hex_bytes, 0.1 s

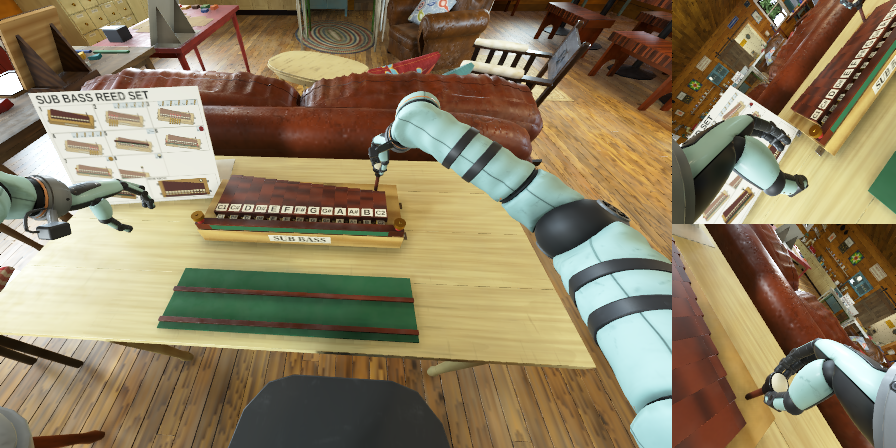R 108 395 490, 1 100 1, -24 -1 97, 24, tips 13 20 104, 20 56 105, 6 57 106. L -400 357 297, 3 99 10, -25 10 -96, 45, tips 13 -11 104, 20 -68 105, 6 -68 105. Base. Camera 1329, -1 79 61, 100 1 0

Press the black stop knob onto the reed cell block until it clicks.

7F87F5807800800800E22800800800800800800800800800800800800800800800722800800800800800800800800800800800800
